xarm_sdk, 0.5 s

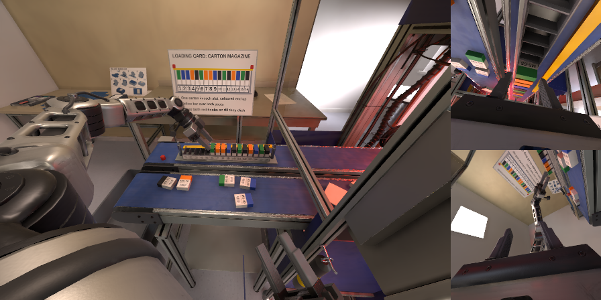R 252 43 1055, 47 84 26, -24 40 -88, 57. L 511 432 984, 33 -50 -80, 83 55 -1, 56. Base. Head 36 38. Camera 110 51 1372, 64 46 -62, 59 -81 0
right.set_servo_cartesian([252.5, 43.4, 1054.6, -73.8, 23.2, -22.6])
right.set_gripper_position(441)
left.set_servo_cartesian([511.0, 432.1, 983.9, -179.2, 36.9, 124.1])
left.set_gripper_position(433)
base.move(0.0, 0.0, 0.0)
head.move(36.0, 37.9)

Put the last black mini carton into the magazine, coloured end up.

right.set_servo_cartesian([252.3, 43.4, 1054.5, -73.8, 23.2, -22.6])
left.set_servo_cartesian([461.6, 462.6, 1020.0, -151.8, 10.5, 170.9])
base.move(-0.2, 0.0, 0.0)
head.move(35.9, 37.9)
